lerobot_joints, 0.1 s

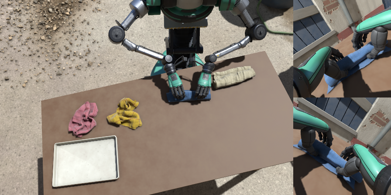R joints 82 48 -110 118 -15 -52 112, 520 -48 831, 45 28 -85, 85 16 51, 37, tips 15 21 125, 21 73 126, 4 73 125, -13 73 122, -28 75 109. L joints 41 45 -65 117 -11 -49 77, 524 43 831, 45 -25 -86, -85 17 -49, 40, tips 15 -19 125, 21 -74 126, 4 -74 125, -13 -75 121, -28 -76 109. Torso joints 229. Base. Camera 1152 -166 2154, -42 -7 -91, 0 100 -7
{"right_j1.pos": 82.0, "right_j2.pos": 48.0, "right_j3.pos": -110.1, "right_j4.pos": 117.9, "right_j5.pos": -15.3, "right_j6.pos": -52.3, "right_j7.pos": 112.0, "right_grip.pos": 39, "right_thumb_x.pos": 15.2, "right_thumb_y.pos": 20.7, "right_thumb_z.pos": 124.5, "right_index_x.pos": 21.2, "right_index_y.pos": 73.0, "right_index_z.pos": 125.5, "right_middle_x.pos": 3.9, "right_middle_y.pos": 73.1, "right_middle_z.pos": 125.1, "right_ring_x.pos": -12.6, "right_ring_y.pos": 73.2, "right_ring_z.pos": 121.6, "right_little_x.pos": -27.9, "right_little_y.pos": 74.9, "right_little_z.pos": 109.3, "left_j1.pos": 41.1, "left_j2.pos": 44.6, "left_j3.pos": -64.8, "left_j4.pos": 117.2, "left_j5.pos": -10.7, "left_j6.pos": -48.8, "left_j7.pos": 76.5, "left_grip.pos": 42, "left_thumb_x.pos": 14.9, "left_thumb_y.pos": -19.0, "left_thumb_z.pos": 124.7, "left_index_x.pos": 21.3, "left_index_y.pos": -74.5, "left_index_z.pos": 125.8, "left_middle_x.pos": 4.1, "left_middle_y.pos": -74.3, "left_middle_z.pos": 125.5, "left_ring_x.pos": -12.9, "left_ring_y.pos": -74.8, "left_ring_z.pos": 121.4, "left_little_x.pos": -27.5, "left_little_y.pos": -75.8, "left_little_z.pos": 109.2, "t1.pos": 229.2, "forward.pos": 0.0, "left.pos": 0.0, "turn_left.pos": 0.0}

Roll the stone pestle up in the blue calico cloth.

{"right_j1.pos": 81.9, "right_j2.pos": 48.0, "right_j3.pos": -110.1, "right_j4.pos": 117.8, "right_j5.pos": -15.4, "right_j6.pos": -52.3, "right_j7.pos": 112.1, "right_grip.pos": 39, "right_thumb_x.pos": 15.1, "right_thumb_y.pos": 21.1, "right_thumb_z.pos": 124.5, "right_index_x.pos": 21.4, "right_index_y.pos": 72.6, "right_index_z.pos": 125.8, "right_middle_x.pos": 4.0, "right_middle_y.pos": 73.2, "right_middle_z.pos": 125.4, "right_ring_x.pos": -12.6, "right_ring_y.pos": 73.3, "right_ring_z.pos": 121.6, "right_little_x.pos": -27.9, "right_little_y.pos": 74.4, "right_little_z.pos": 109.3, "left_j1.pos": 41.1, "left_j2.pos": 44.6, "left_j3.pos": -64.8, "left_j4.pos": 117.1, "left_j5.pos": -10.7, "left_j6.pos": -48.7, "left_j7.pos": 76.5, "left_grip.pos": 40, "left_thumb_x.pos": 14.7, "left_thumb_y.pos": -20.8, "left_thumb_z.pos": 124.2, "left_index_x.pos": 21.4, "left_index_y.pos": -73.9, "left_index_z.pos": 125.8, "left_middle_x.pos": 4.1, "left_middle_y.pos": -74.0, "left_middle_z.pos": 125.7, "left_ring_x.pos": -12.9, "left_ring_y.pos": -74.9, "left_ring_z.pos": 121.4, "left_little_x.pos": -27.5, "left_little_y.pos": -76.0, "left_little_z.pos": 109.2, "t1.pos": 229.2, "forward.pos": 0.1, "left.pos": 0.0, "turn_left.pos": 0.0}
